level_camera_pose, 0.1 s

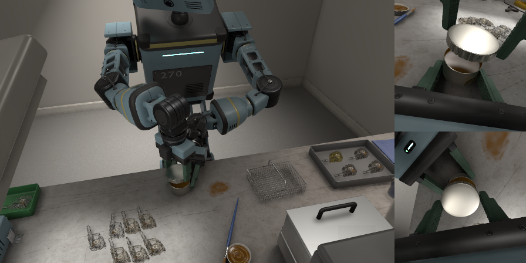R -69 572 562, 0 100 1, 74 1 -67, 70. L -61 638 576, -23 38 -89, -97 1 26, 63. Camera 652, -1 61 79, 100 2 0
R483643390500600501574501433070 L485660394477538411403501526063

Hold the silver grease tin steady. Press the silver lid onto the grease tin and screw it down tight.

R483643390500600501574501433055 L485660394477538411403501526050
